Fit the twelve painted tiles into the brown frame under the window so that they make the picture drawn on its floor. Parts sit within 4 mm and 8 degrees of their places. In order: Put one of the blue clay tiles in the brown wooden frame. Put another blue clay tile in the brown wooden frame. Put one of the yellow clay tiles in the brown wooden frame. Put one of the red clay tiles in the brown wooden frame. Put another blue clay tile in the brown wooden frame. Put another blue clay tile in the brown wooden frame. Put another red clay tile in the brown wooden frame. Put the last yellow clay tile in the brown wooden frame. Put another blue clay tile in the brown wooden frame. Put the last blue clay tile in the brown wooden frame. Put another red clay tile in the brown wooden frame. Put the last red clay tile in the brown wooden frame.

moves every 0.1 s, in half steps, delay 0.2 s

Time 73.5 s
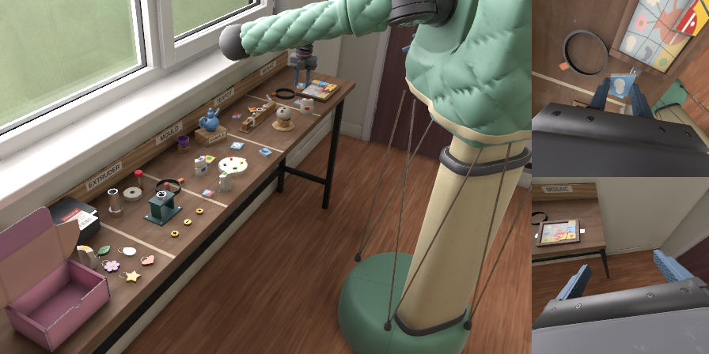C535 R663675772441559555552475582110e774699659 L548717741502600501593499464037e485634634

L520524540501528502500
L510512523500518500500
L505504506500508500500
L502500499500504500500
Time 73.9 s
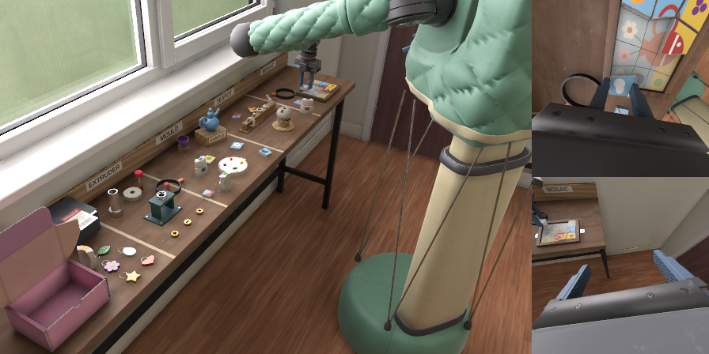C535 R663675772441559555552475582110e774699659 L553723751501600500584499446037e491635645

hold
hold
hold
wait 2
L498498497
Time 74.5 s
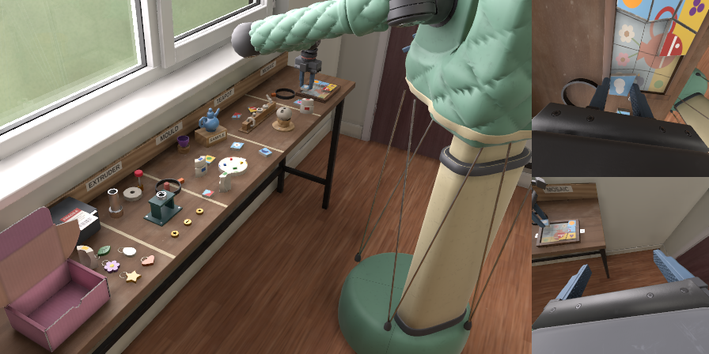C535 R663675772441559555552475582110e774699659 L553723751501600499583499444037e491636645

hold
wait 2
L502500499
L502504499
L500510497
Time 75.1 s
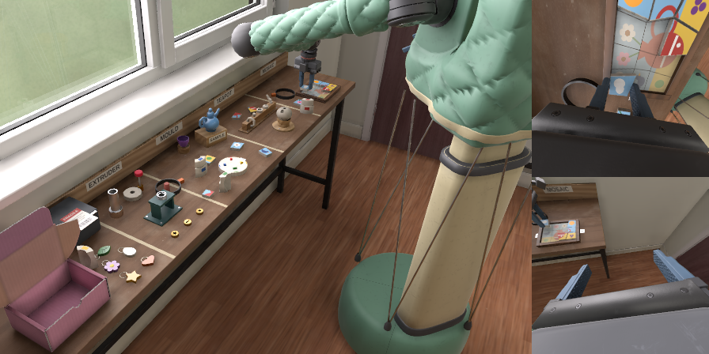C535 R663675772441559555552475582110e774699659 L553723751501600499583499444037e491636645

L500512497
L500512497
L500512500501498502500
L500508500
